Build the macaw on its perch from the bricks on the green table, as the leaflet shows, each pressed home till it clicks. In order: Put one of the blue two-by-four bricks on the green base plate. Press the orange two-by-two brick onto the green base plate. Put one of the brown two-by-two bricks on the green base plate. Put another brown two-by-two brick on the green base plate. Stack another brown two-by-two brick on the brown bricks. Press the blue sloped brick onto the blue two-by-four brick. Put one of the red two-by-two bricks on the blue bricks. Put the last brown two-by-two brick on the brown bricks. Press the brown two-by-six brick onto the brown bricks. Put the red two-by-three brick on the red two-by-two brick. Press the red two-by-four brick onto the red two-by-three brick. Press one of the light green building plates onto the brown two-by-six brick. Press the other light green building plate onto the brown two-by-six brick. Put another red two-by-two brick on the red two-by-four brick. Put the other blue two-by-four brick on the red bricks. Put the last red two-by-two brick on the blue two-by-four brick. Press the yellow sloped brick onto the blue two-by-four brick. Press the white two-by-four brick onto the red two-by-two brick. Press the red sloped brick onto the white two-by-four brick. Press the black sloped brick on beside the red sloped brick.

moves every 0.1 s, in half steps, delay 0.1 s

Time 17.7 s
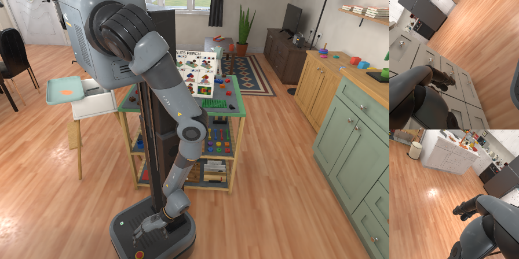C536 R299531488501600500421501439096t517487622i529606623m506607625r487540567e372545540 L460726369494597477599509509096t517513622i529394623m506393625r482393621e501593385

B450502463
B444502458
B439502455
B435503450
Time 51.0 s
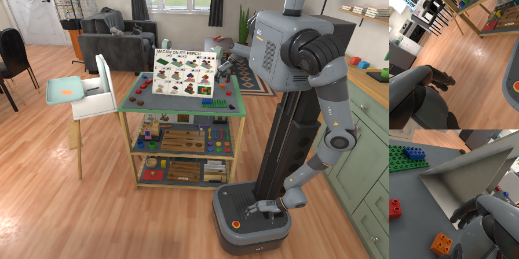C536 R552664629499600500404499474059t517509623i527585625m506584625r487540567e616599562 L584746405484597482593509463096t517513622i529394623m506393625r482393621e628613401

R500500500
hold
Rt500504500i500498500m500497500
R498506499t500506500i500496500m500495500
R496516500i500496500m500495500
R496524500t500505500i500496500m500495500
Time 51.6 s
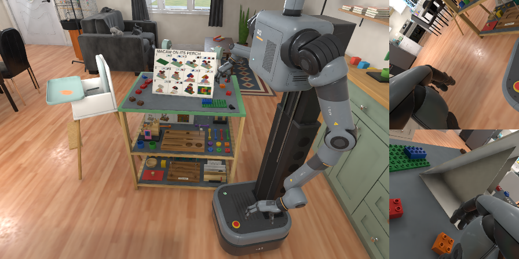C536 R552665628500600500404500474054t517512623i527583625m506582625r487540567e615599562 L584746405484597482593509463096t517513622i529394623m506393625r482393621e628613401

R497528501t500504500i500495500m500495500
R500526500t500504500i500495500m500495500
R500520500t500503500i499495500m500495500
R500510500t500503500i499494500m500495500
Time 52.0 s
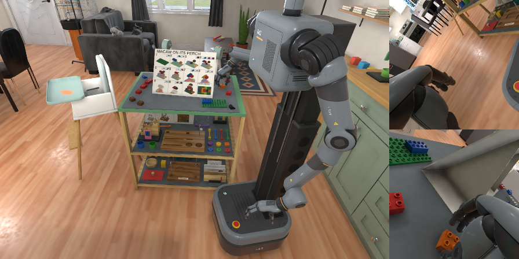C536 R552670628500600500404500474042t517517623i526577625m506575625r487540567e613601562 L584746405484597482593509463096t517513622i529394623m506393625r482393621e628613401

R500504500t500503500i499494500m500495500
Rt500504500i499494500m500495500
Rt500504500i499494500m500495500
Rt500504500i499494500m500495500
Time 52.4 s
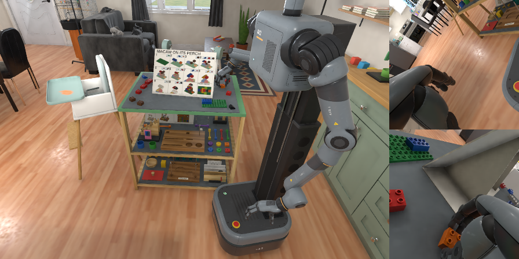C536 R552672629500600500404500474032t517521623i526570625m506569625r487540567e613601562 L584746405484597482593509463096t517513622i529394623m506393625r482393621e628613401

Rt499500500i500498500m500499500
Rt500511498i500494498m500495498r500500498
Rt502524493i499489496m500490495r500500497
Rt503532489i499485495m500486494r500500497
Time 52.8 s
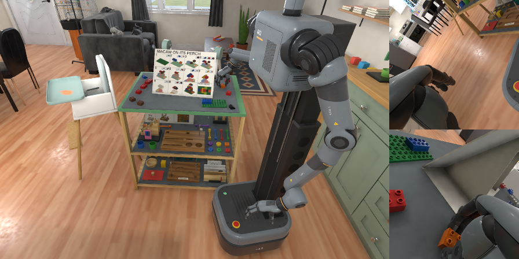C536 R552672628500600500404500474028t517522624i525566625m506567625r487540566e613601562 L584746405484597482593509463096t517513622i529394623m506393625r482393621e628613401

R500498500r500500497
R500486500i499484495m500485494r500500497
R501470498500498500500t504530490r500500497
R508450491500494500500r500500497
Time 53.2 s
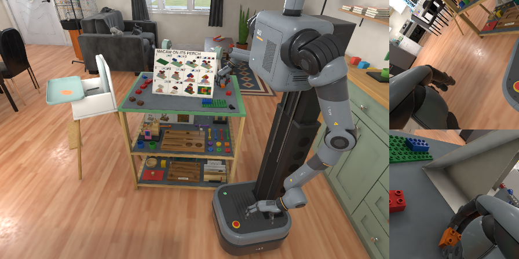C536 R552671629500600500404500474025t516524623i525566625m506566624r487540562e613601562 L584746405484597482593509463096t517513622i529394623m506393625r482393621e628613401

R516436482500490500500
R519450451500476500500r500501497
R518476419500458500500
R515494405498448499500
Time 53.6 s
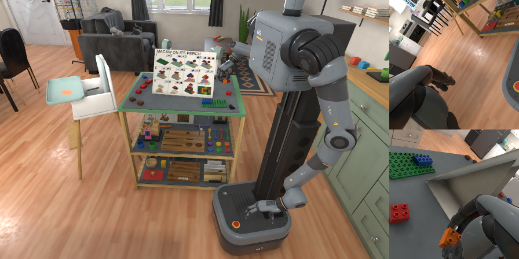C536 R555660623500600500407500464025t516524623i525566625m506566624r487541559e620597559 L584746405484597482593509463096t517513622i529394623m506393625r482393621e628613401

R512498406498444499500r500501499
R510500409498440499500
R510502412498438499500
R510502412498438499500
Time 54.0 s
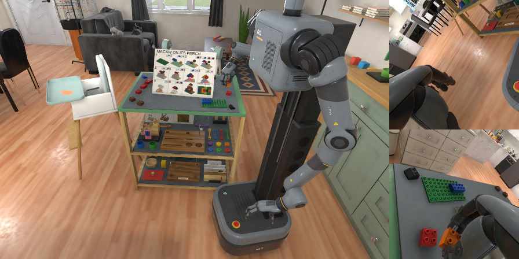C536 R558659603500600501428501430025t516524623i525566625m506566624r487542557e626594555 L584746405484597482593509463096t517513622i529394623m506393625r482393621e628613401

R513500411498440499500
R517500409498440499500
R518502412498440499500
R492508422498446499500
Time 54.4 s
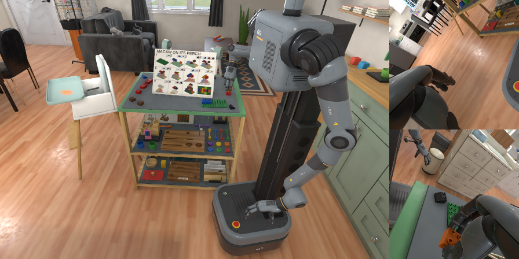C536 R561659584500600501466501406025t516524623i525566625m506566624r487542557e630590552 L584746405484597482593509463096t517513622i529394623m506393625r482393621e628613401

R463514432498454499500
R447516445497472501500
R448512458498488499500
R463508469500496500500
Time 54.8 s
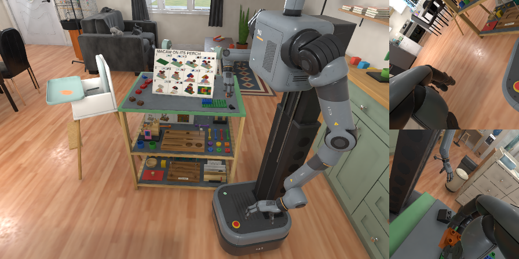C536 R555661569500600500498500400025t516524623i525566625m506566624r487542557e628591556 L584746405484597482593509463096t517513622i529394623m506393625r482393621e628613401

R478504479
R489502491
hold
hold
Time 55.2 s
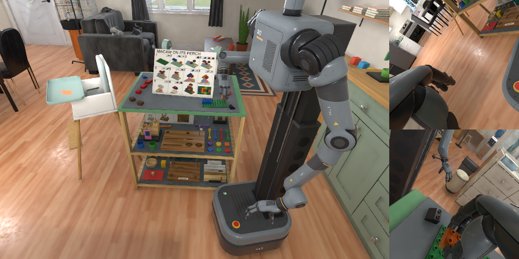C536 R550662564500600500500500400025t516524623i525566625m506566624r487542557e625594557 L584746405484597482593509463096t517513622i529394623m506393625r482393621e628613401

Rt505530490r500501499
hold
R503510499497500501500
R504522500496498502500
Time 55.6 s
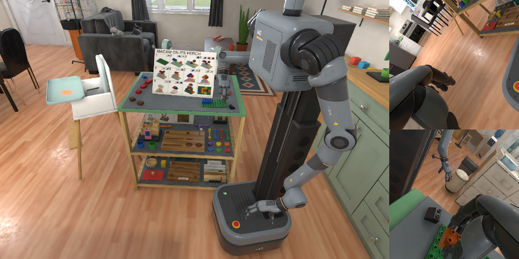C536 R550662564500600500500500400025t517524623i525566625m506566624r486543556e625594557 L584746405484597482593509463096t517513622i529394623m506393625r482393621e628613401

R502530501
R502528501
R501522503
R500516504
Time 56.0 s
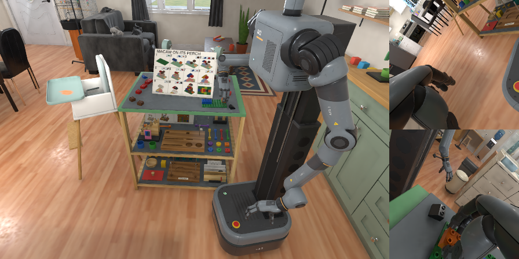C536 R550668565499600498501498400025t518524623i525566625m506566624r486543556e624595557 L584746405484597482593509463096t517513622i529394623m506393625r482393621e628613401

R497506498
R495500490
R500502496e501506491
R507502504
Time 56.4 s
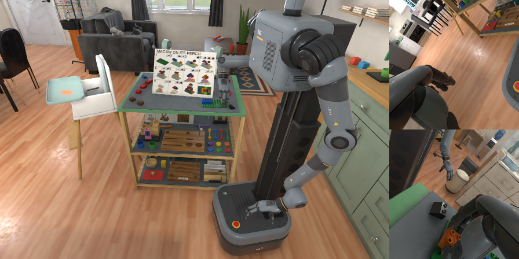C536 R550669564499600499500499400025t518524623i525566625m506566624r486543556e623596557 L584746405484597482593509463096t517513622i529394623m506393625r482393621e628613401

R509500508
R506500509
R498500503
R493502496
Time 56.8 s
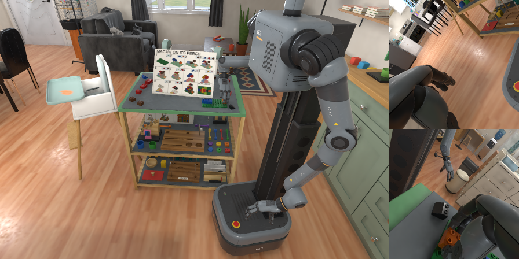C536 R551670565499600498501498400025t518524623i525566625m506566624r486543556e624596556 L584746405484597482593509463096t517513622i529394623m506393625r482393621e628613401

R492502495
R490500496
R498500496
R507502497
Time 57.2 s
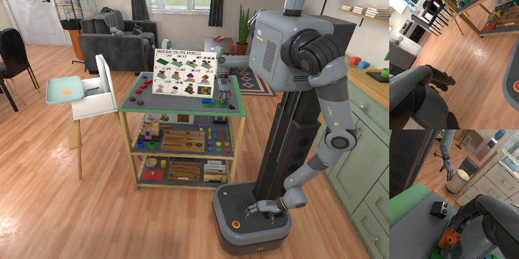C536 R550670565499600499501499400025t518524623i525566625m506565624r486543556e623596556 L584746405484597482593509463096t517513622i529394623m506393625r482393621e628613401

R507502500
R502504501
R502510501
R502516501
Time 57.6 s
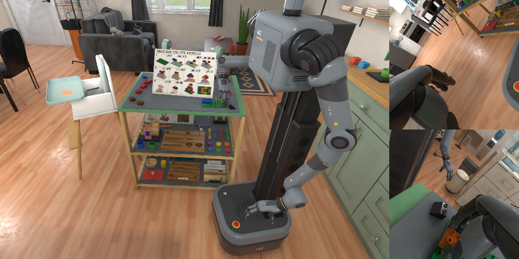C536 R550670564499600499501499400025t518524623i525566625m506565624r486543556e623596556 L584746405484597482593509463096t517513622i529394623m506393625r482393621e628613401

R502518501t503531490m500487495
hold
R502514501
hold
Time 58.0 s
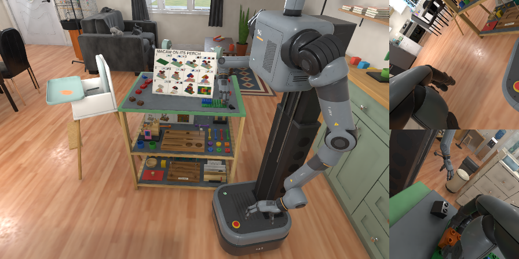C536 R550671564498600499500499400025t518524623i525566625m506565624r486543556e623596556 L584746405484597482593509463096t517513622i529394623m506393625r482393621e628613401

R502508501
R502502501
hold
R502502501
Rt502530490m500486494
hold
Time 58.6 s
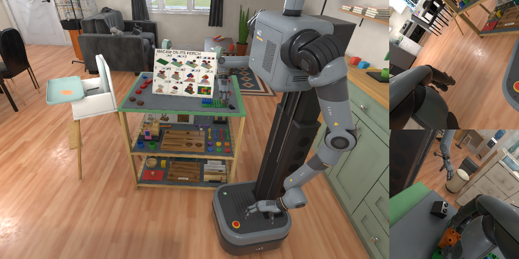C536 R550670564499600499500499400025t517524623i525566625m506566624r486543556e623596556 L584746405484597482593509463096t517513622i529394623m506393625r482393621e628613401

Rt502523493i499487496m500489496
Rt501508499i500496499m500496499
Rt500499500i500501500m500501500
Rt500499500i500501500m500501500
Rt500499500i500502500m500502500
Rt500498500i500502500m500502500
Rt500495500i501506500m500506500r500499502
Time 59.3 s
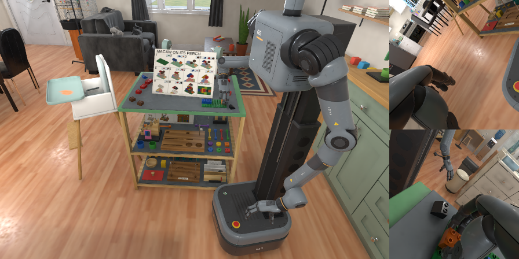C536 R550670564499600499500499400030t517522623i525569625m506568625r486543556e623596556 L584746405484597482593509463096t517513622i529394623m506393625r482393621e628613401

Rt500489500i501513500m500511500r500499505
Rt500487500i502520499m500515500r500499505
Rt500492500i501514499m500511500r500499505
Rt500494500i500505500r500499505
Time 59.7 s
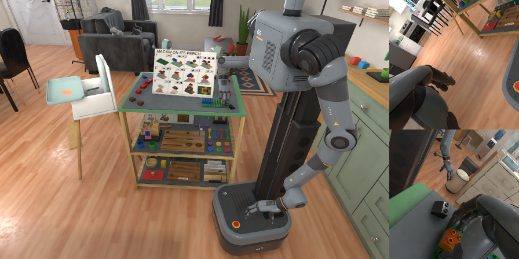C536 R550671564499600498501498400054t517512624i527585624m506581625r487542561e623596556 L584746405484597482593509463096t517513622i529394623m506393625r482393621e628613401

Ri500498501r500499504
R500498500t499498500r500499503
R500488500i500498500
R497474501t499500500
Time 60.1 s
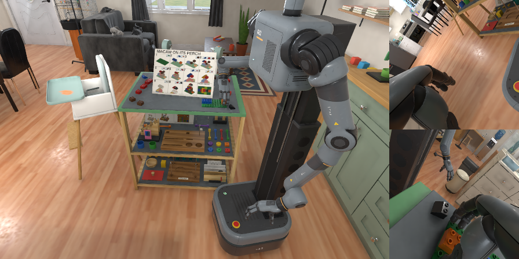C536 R550670564499600499500499400061t517508624i527585625m506585625r487540566e623596556 L584746405484597482593509463096t517513622i529394623m506393625r482393621e628613401

R483454501t500501500
R464442501500504500500
R432444500500514500500
R406454500498524499500
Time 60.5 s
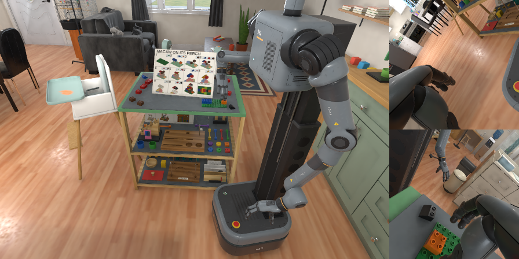C536 R545660564499600499498499400060t516508624i527584625m506585625r487540566e623595558 L584746405484597482593509463096t517513622i529394623m506393625r482393621e628613401

R394460500498532499500
R394464500500536500500e437540510
R397468499502538501500
R397468499502542501500
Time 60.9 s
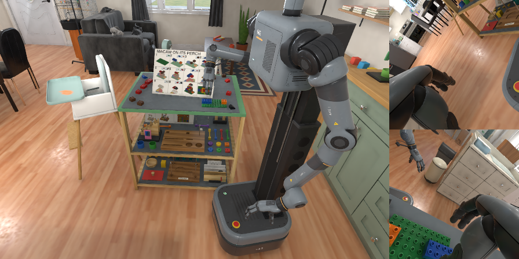C536 R522651564499600499474499403060t516508624i527584625m506585625r487540566e611603562 L584746405484597482593509463096t517513622i529394623m506393625r482393621e628613401

R400470498502544501500
R400470498499544502500
R400474498499546502500
R401476499502548501500e437524491
